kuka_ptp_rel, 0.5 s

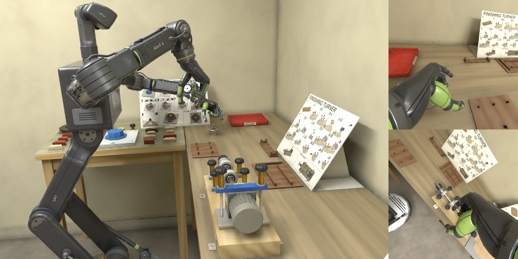R joints 127 68 -99 111 104 -93 27, 386 -299 1168, -33 -10 -94, 90 27 -34, 26, tips 15 18 124, 15 75 126, 7 44 74, -10 40 66, -22 39 60. L joints 39 70 -50 88 106 -32 17, 538 338 931, 10 -66 -74, -99 -15 0, 49, tips 15 -3 124, 15 -90 125, 6 -44 74, -10 -41 66, -21 -39 59. Torso joints 451. Base. Camera 341 -1370 1407, 5 95 -29, 100 -7 -5

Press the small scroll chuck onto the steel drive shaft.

L: PTP_REL {A1 -1.19, A2 -1.77, A3 1.85, A4 -14.00, A5 9.14, A6 -4.88, A7 -17.07}
